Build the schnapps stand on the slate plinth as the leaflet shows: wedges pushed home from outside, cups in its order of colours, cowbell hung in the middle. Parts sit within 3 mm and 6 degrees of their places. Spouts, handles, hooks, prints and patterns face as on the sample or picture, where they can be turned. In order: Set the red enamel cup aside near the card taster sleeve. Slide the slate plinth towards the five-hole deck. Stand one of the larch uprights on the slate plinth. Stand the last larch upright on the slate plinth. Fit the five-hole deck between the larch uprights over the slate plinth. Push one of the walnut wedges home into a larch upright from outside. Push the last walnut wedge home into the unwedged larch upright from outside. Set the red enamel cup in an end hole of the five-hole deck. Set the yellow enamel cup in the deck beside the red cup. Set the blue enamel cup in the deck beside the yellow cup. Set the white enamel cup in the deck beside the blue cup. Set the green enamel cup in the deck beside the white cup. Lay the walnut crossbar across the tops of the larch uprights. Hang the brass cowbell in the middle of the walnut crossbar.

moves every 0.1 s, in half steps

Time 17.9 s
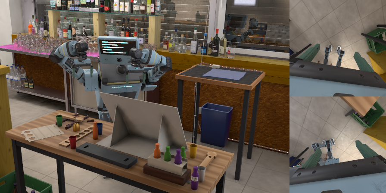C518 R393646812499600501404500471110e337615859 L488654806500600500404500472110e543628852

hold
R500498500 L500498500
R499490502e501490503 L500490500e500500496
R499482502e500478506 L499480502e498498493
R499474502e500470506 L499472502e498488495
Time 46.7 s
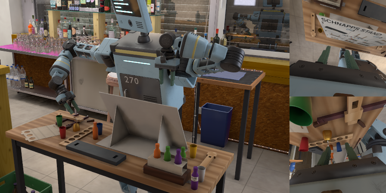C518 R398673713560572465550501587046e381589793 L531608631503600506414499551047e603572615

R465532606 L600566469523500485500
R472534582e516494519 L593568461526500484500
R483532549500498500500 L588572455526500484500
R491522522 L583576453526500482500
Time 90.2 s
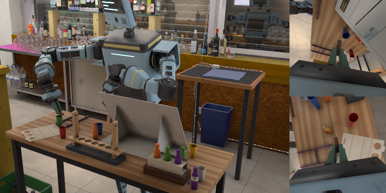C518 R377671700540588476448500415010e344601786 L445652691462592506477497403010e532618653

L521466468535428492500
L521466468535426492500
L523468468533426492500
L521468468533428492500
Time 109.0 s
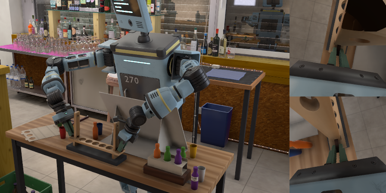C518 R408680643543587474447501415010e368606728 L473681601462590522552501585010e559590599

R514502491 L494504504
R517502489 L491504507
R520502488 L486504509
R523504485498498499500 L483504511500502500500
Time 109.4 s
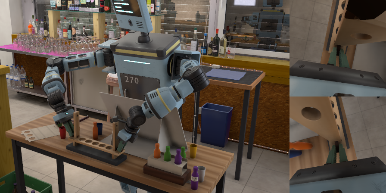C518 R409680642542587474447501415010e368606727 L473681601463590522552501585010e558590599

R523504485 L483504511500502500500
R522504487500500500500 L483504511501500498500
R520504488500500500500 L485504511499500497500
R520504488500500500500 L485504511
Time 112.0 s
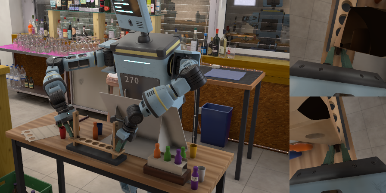C518 R410680642541588476448500415022e369605725 L472681602465592521552500585022e555588599

R490478505 L508482497
R480462513 L517462489
R472454528 L528444477
R459458549503500503536 L543434461498502499500
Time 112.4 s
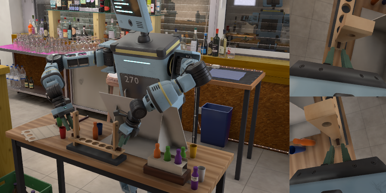C518 R405671646540588475448500415022e367602731 L477671598465592521552501585022e560584600

R445468575505500509500e487472577 L561432444499504497500
R439490590505500509500e492480587 L574434437499506497500
R443514591505502509500e498494583 L583438436497510497500
R457530571506500507500 L592446441495510496536
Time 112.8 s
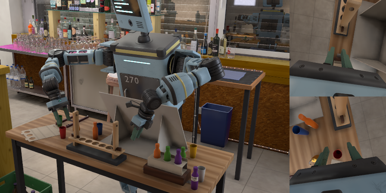C518 R392671665534591478447500415058e365598748 L494657585468593521557501582023e575580602

R476536540 L601458450498510495500
R490526515502500501500 L610470461498512495500
L618486478496512494500e584518531
L623502499496510494500
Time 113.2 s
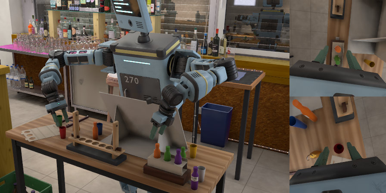C518 R390675668534592480447501415058e366600752 L518651578473594521564501577058e593581608

L623514514496510494500
L616524528498510495500
L611534541498510495500
L602538551498510495500
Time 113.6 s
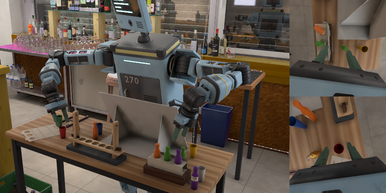C518 R390675668534592480447501415058e366600752 L544657586478595521569500572058e613588620

L594542563498510495500
L581544577498508495500
L566546588499506497500
L549546594
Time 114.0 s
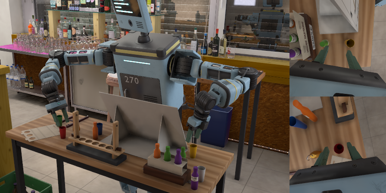C518 R390675668534592480447501415058e366600752 L560667604481596521573500568058e628599638

L531546590
L515542570
L505536543e510498519
L502524518e504492501
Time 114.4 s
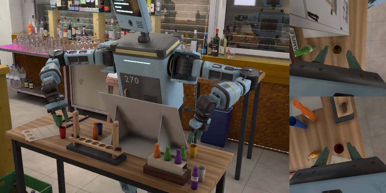C518 R390675668534592480447501415058e366600752 L563675617481596521573499568058e634602649

L500510504
hold
hold
hold
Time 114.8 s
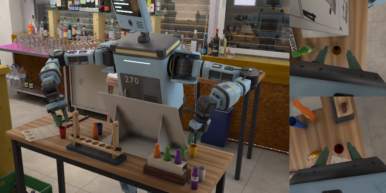C518 R390675668534592480447501415058e366600752 L564676617482596521573499568058e634602649

hold
R500510500 L498508499
R499520502 L498518499
R497532501 L501532498
R498540499 L498542499
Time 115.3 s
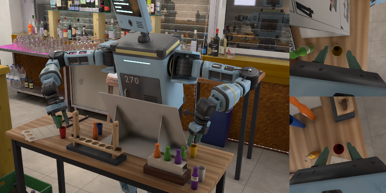C518 R390679668534592480447501415058e366601751 L563680617482596521573499568058e633601647

R500536500 L498536499
R499524502 L500524500e493492484
L500510500e497492490
R500502500
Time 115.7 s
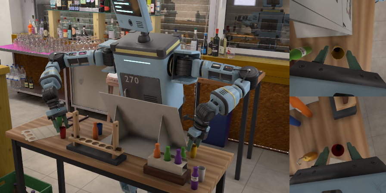C518 R390685669534592480447500415058e366603750 L563686617482596521573499568058e631599644

hold
R501498498499500502460 L500498500498500499460
R500500500499500502460 L500500500498500499460
R500500500500500500460 L500500500500500500460
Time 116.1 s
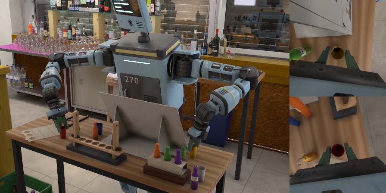C518 R390685668533592479447500415043e366603750 L563686617482596520573499568048e632600644

R500500500500500500463 L500500500500500500460
hold
hold
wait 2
R501488498 L500488500
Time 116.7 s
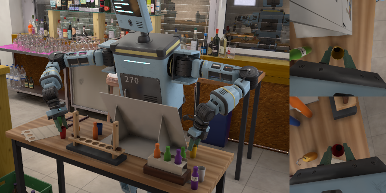C518 R390685668533592479447500415036e366603750 L563686617482596520573499568036e632600644

R502474490 L500472496500502500500
R504462463 L501450481500506500500
R510456437e498486445 L502434467498510499500
R516452416501496498500e502484423 L502428447496522499500
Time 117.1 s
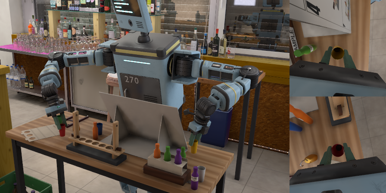C518 R391679663533592479447500415036e366601744 L563677614483596520575500566036e632599645

R518454404500494500500e507486410 L499432431494536498500
R523454397500492500500 L493436424493548497500
R529458400500490500500 L488444427493556497500
R540456404499490502500 L480444430494560498500
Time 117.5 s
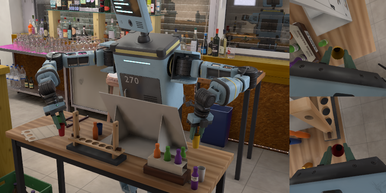C518 R396667639535592482453501412036e369599724 L562661597491598520594501535036e626597635

R551458413499490502500 L474446436494560498500
R569462424500488500500e536484415 L461446442497560497500
R583468436500488500500e539482423 L448448452497558497500
R596482452500488500500e538490436 L437452464499558497500
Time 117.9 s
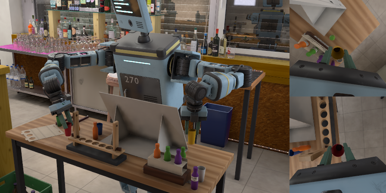C518 R410659623535592486461501408036e376596705 L554650585502598519600500491036e614591621

R605488462498488499500e538494442 L427454478501558496500
R610502472498490499500e538500446 L419462492504556495500e422468448
R612506477500490500500e540502447 L414466501503554497500e419468455
R609512480500492500500e544504448 L412472506505550498500
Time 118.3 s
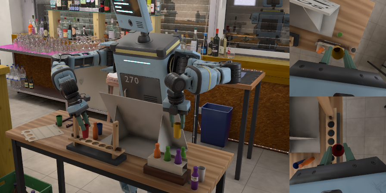C518 R434659616536592488468500405036e385595692 L537640582513598518587498450036e597584609

R610518483501494498500e548508448 L409476512505548498500
R599522483499496497500e548510454 L405476518505540498500
R587528487 L403480522505532498500
R559528491 L409484524503520499500
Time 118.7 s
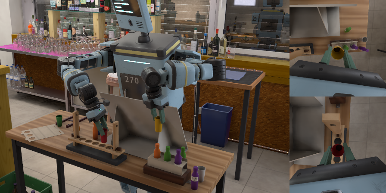C518 R456664612537592489472500404036e396598682 L516635585520596517567499426036e577580603

R531524497500500500500 L418488522502512501500
R512512498 L440492517502506501500
L463496511
R500500500 L485498505
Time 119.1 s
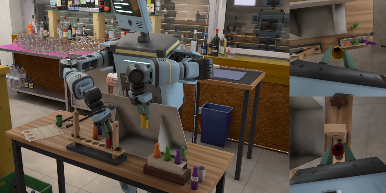C518 R460667611537592489472500404036e398600680 L502633589522596517563500422036e564579601

hold
hold
L500498500
hold
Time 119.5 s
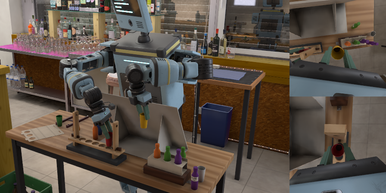C518 R460667611537592489472500404036e398600680 L502633589521596517563500422036e564579601

hold
hold
R501502498501500503500
R501506498
